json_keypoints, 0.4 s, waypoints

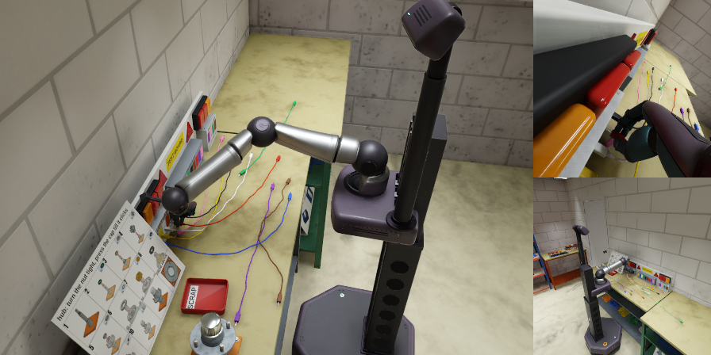R 666 172 922, 13 1 -99, 12 -99 0, 7, tips 15 37 124, 23 60 125, 7 59 125, -11 43 56, -22 41 51. Base. Camera 84 1267 2070, 19 -76 -62, -97 -24 0
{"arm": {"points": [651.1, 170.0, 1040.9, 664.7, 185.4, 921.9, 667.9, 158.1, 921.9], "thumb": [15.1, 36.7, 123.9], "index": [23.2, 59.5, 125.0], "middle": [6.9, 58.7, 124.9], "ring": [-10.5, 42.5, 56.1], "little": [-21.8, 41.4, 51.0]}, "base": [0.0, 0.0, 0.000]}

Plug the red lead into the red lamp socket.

{"arm": {"points": [660.9, 171.4, 1043.0, 672.1, 182.6, 923.6, 674.5, 162.7, 923.7], "thumb": [17.2, 57.3, 115.9], "index": [22.1, 49.5, 121.1], "middle": [5.9, 48.3, 119.6], "ring": [-10.7, 42.7, 55.9], "little": [-21.4, 41.4, 50.9]}, "base": [0.0, -0.3, 0.000]}
